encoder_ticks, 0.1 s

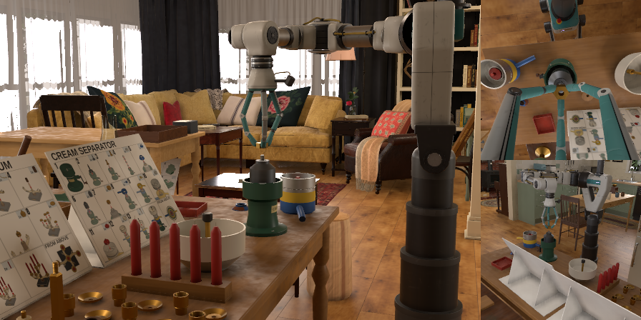R joints 93 42 -92 107 -89 89 -164, 451 -100 250, 0 0 -100, 64 77 0, 24, tips 0 -17 199, 16 9 199, -16 10 199. Torso joints 412. Base. Camera 64 1535 457, 26 -95 -15, -96 -26 -1
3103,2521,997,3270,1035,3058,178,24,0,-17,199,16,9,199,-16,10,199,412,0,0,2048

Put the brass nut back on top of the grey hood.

3093,2522,981,3272,1017,3040,174,9,0,-2,194,-5,-3,191,4,-2,191,414,0,0,2048
